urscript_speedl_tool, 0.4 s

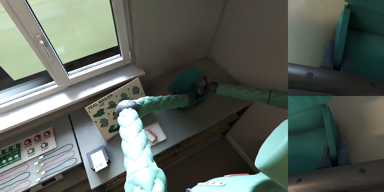R 404 1148 895, -28 80 53, 89 0 46, 9. L 214 1155 794, -27 81 52, 89 0 46, 9. Base. Camera 1180, -3 80 59, 100 4 0

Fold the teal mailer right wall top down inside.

speedl(in_tool([-0.018, 0.002, 0.024, 0.00, 0.01, -0.02]), a=5) # right
rq_move(235) # right
speedl(in_tool([0.000, 0.000, 0.000, 0.00, 0.00, 0.00]), a=5) # left
rq_move(255) # left
set_base([0.000, 0.000, 0.000])
